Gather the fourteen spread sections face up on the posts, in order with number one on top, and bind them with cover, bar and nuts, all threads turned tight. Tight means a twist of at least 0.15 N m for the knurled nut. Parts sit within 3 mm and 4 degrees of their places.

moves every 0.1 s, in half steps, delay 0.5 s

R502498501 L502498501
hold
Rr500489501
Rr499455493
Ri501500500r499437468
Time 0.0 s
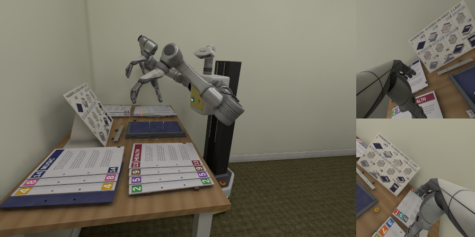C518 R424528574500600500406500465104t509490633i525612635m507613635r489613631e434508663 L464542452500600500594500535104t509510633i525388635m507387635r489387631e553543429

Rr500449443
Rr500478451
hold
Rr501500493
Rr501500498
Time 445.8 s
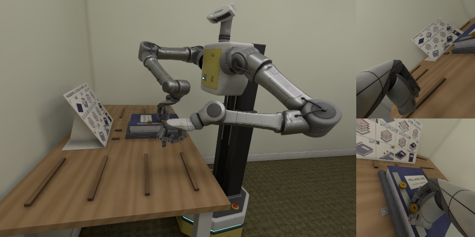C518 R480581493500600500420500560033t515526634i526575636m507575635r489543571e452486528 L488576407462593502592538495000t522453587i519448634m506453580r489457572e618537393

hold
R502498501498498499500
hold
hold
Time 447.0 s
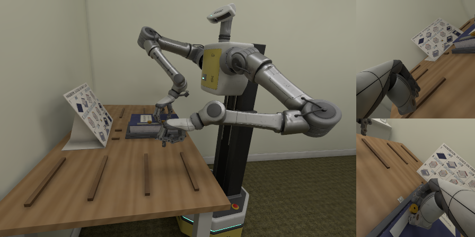C518 R480581492501600500411501453033t515526634i526575636m507575635r489543571e451469534 L489577407462593502592538495000t522453587i519448634m506453580r489457572e618537393

Rt501517495i499494498m500493497r500501498
Rt503531488i498487495m499487494r500500497
R500498503499508502500t505540481i497482492m499483491r500500497
R499496502499546502500t505539482i497483493r500500497
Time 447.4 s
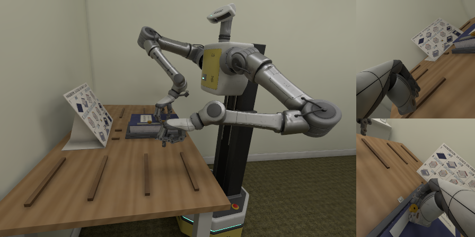C518 R480581492501600500411501454022t515531634i526569635m507569635r489543571e451469534 L489577407462593502592538495000t522453587i519448634m506453580r489457572e618537393

R499498502500588500500t505539482i497482493m499482492r500500497
R499498502500608500500t504538482i497484494r500500497e505556474
R500498503500612500500t504535484i497486495m500484493r500501497
R502498504502610501500t503532486i498488495m500486493r500501497
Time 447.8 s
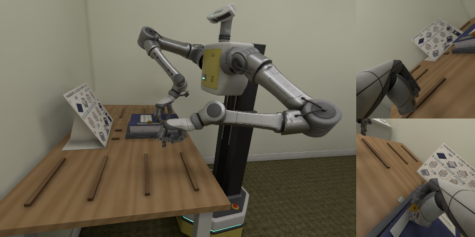C518 R480581493500600500411501454016t516534633i526565634m506566634r489544569e451469534 L489576407462593502592538495000t522453587i519448634m506453580r489457572e618537393

R504498505502610501500t502528489i498489496m500487494r500501497
R504498505500610500500t502525490i498490496m499488494
R504498505498610499500t501523492i498491497m500488495r500501498e494538511
R505498504498608499500t501522492i499491497m500489495e492524517
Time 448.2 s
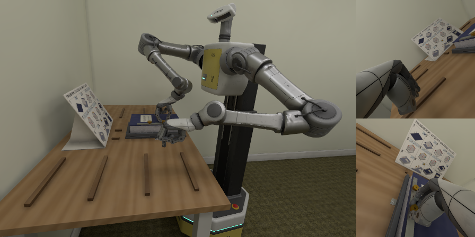C518 R480581492501600499401501517014t516535633i525564634m505566634r489544565e452478529 L489577407462593502592538495000t522453587i519448634m506453580r489457572e618537393

R506498502500608500500t501521492r500502499
R506500502500610497500t501521493
R506498502498610499500t501521493
R504498501498610499500t501523491i498490496m499487494
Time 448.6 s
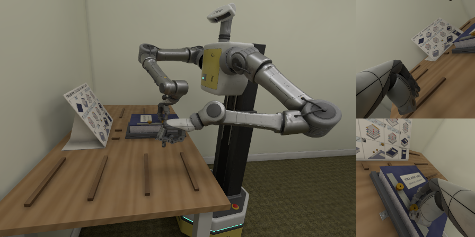C518 R480581492500600500447500585015t516535633i525565634m506567635r489545561e451491529 L488577407462593502592538495000t522453587i519448634m506453580r489457572e618537393

R506498499498610499500t501523491
R506498499498608499500t501523491
R506498499496610499500t501526490i497489496m499486494e478536602
R504498498496610499500t502528489i497488496
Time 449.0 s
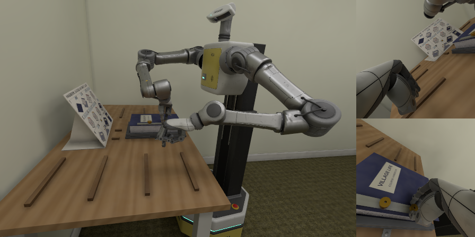C518 R480581492499600500527500596016t516535633i526565635m507567635r489547560e448498536 L488577407462593502592538495000t522453587i519448634m506453580r489457572e618537393

R504498498497610500500t502529489m499485494
R502498497497610500500t502528489
R502498497496602499500t501522492i499491497m500489495
R502498497496564499500t500508498i500497499m500497499
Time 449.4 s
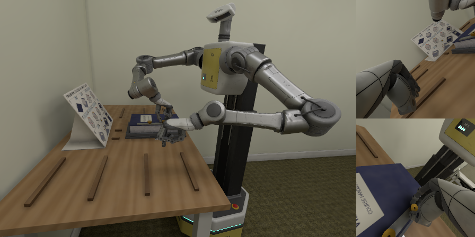C518 R480581493499600501589500545015t516534633i526565634m507567634r489547560e443506552 L488576407462593502592538495000t522453587i519448634m506453580r489457572e618537393

R501498496496522499500t500501500i500501500m500501500
Rt500500499i499502500
Rt500501499m500501500
Rt500501499i500501500m500502500
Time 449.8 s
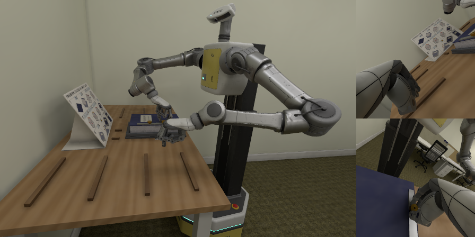C518 R480581493499600502597502474015t516534634i525565635m506566635r489547560e440509575 L489576407462593502592538495000t522453587i519448634m506453580r489457572e618537393

Rt500499500i500502500m500504500
Rt499496500i500507500m500506500r500499503
Rt499495500i500507500m500505500r500497506
R503498502500500500500m500504500r500497507
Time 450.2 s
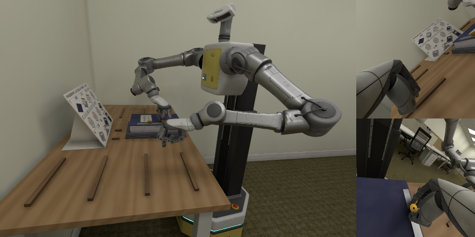C518 R480581492500600501585500448020t515531634i525567635m506567635r489547560e440509582 L488577407462593502592538495000t522453587i519448634m506453580r489457572e618537393

R502498504500492500500t500499501m500502501r500498507
R500500503500454500500
R502500501500412500500t500501500r500500503
R503498500500394500500
